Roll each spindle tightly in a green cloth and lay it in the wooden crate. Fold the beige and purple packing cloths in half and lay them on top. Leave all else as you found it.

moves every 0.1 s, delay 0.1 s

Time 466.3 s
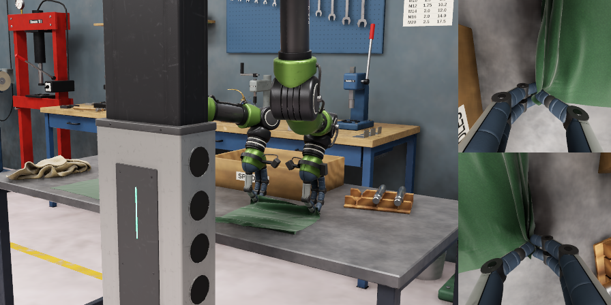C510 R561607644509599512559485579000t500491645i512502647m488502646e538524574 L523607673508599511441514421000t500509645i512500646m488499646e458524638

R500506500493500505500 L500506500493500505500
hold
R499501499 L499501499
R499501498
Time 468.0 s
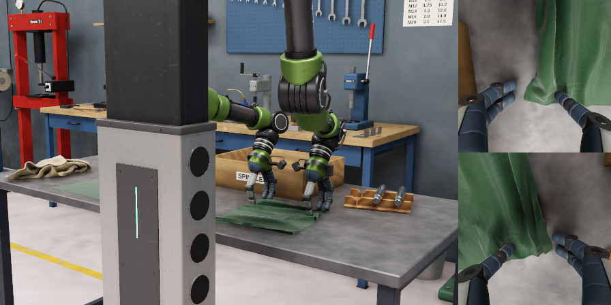C510 R564609648501600502560497580060t500461645i512535646m488541646e544521586 L526609677502600502440503420060t500540644i512464646m488462646e469521645

Rt500501501 Lt500499501m500502500
Rt500503501 Lt500496501
R500501500t500506501 L500501500t500494501
Rt500507501 Lt500493501
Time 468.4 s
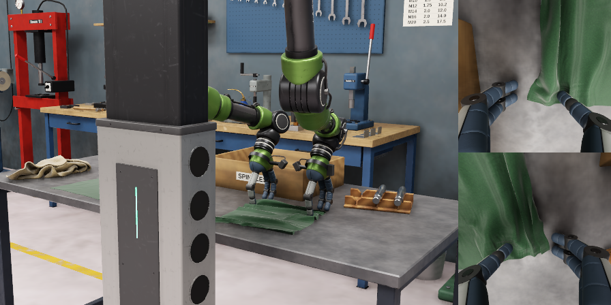C510 R565609649501600502560498580061t500456645i512535646m488534647e544521588 L526609678502600502440502420061t500544645i512466647m488465647e470520646

Rt500507500 Lt500492501
Rt500506500 Lt500493500
Rt500506500 Lt500494500
Lt500495500
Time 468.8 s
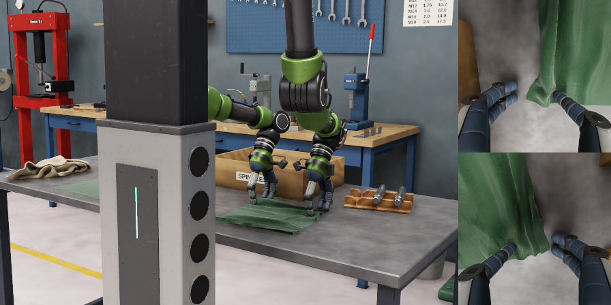C510 R565609649501600502560498580054t500463645i512535646m488534647e544521588 L526609678501600502440502420054t500537646i512466647m488466647e470520646

Lt500496500
hold
hold
R500498500501500499500 L500498499t500499500
R500495500502500498500 L500494499502500498500
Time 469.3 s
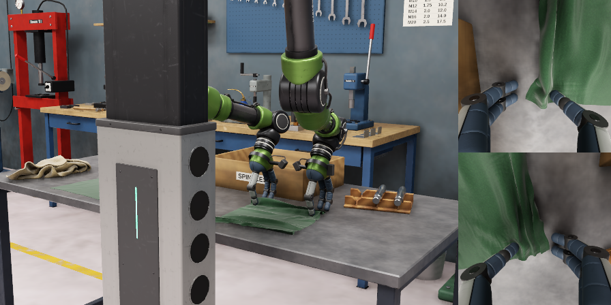C510 R565609649501600502560498580051t500466646i512535646m488534647e544521588 L527609678501600502440502420050t500533645i512466647m488466647e470520646

R499489499504500496500 L499488499505500497500t500501500
R498483498506500495500t500499500 L498483498507500495500t500502500
R497479496508500494500t500498500 L497480496508500494500
R497479496508500494500 L497480496508500494500t500502500
